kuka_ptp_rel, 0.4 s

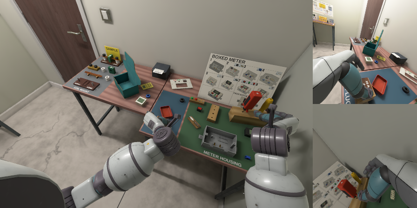R joints 2 16 1 132 -26 -78 110, 578 -375 231, 85 6 -53, 6 -100 -1, 62, tips 21 16 153, 30 99 155, 6 99 154. L joints 12 20 -43 122 -37 -95 128, 549 103 99, 70 -18 -69, -26 -97 -1, 49, tips 22 -10 153, 22 -106 154, 9 -54 93. Torso joints 569. Camera 103 18 726, 64 15 -75, 22 -97 0

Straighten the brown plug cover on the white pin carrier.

R: GRIP(62.4)
L: PTP_REL {A1 -0.77, A2 -2.34, A3 -0.19, A4 -2.54, A5 -3.01, A6 -0.35, A7 4.97}
L: GRIP(49.1)
